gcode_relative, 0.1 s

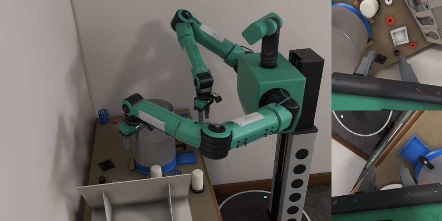R 336 -59 212, 0 0 -100, 66 75 0, 45. L 688 181 283, 14 -17 -98, 75 66 -1, 52. Base. Camera 600 1412 1150, -5 -86 -51, -99 9 -6

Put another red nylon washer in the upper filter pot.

T2 G91 G1 X20.5 Y-4.4 Z-12.3 A-0.9 B-1.2 C11.1 S51.5
